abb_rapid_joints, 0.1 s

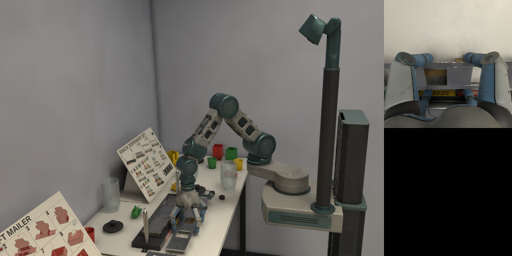R joints 27 -70 35 114 0 31 -3, 471 168 24, 0 0 -100, 70 71 0, 110, tips 0 -58 157, 61 0 157, 0 72 157, -73 0 157. Torso joints 584. Base. Camera 28 1516 851, 28 -92 -28, -96 -28 -4
MoveAbsJ [26.8,-69.5,34.5,114.1,0.0,31.4,-2.8], vmax, fine, tool0;
g_MoveTo 110.4;
Set_thumb [0.0,-57.9,157.1];
Set_index [60.7,0.0,157.3];
Set_middle [0.0,71.5,157.4];
Set_ring [-73.4,0.0,157.2];
Set_torso [583.7];
Set_base [0.0,0.0,0.0];

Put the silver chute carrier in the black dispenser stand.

g_MoveTo 91.1;
Set_thumb [0.0,-42.9,155.1];
Set_index [37.7,0.0,154.3];
Set_middle [0.0,45.5,156.4];
Set_ring [-46.4,0.0,157.2];
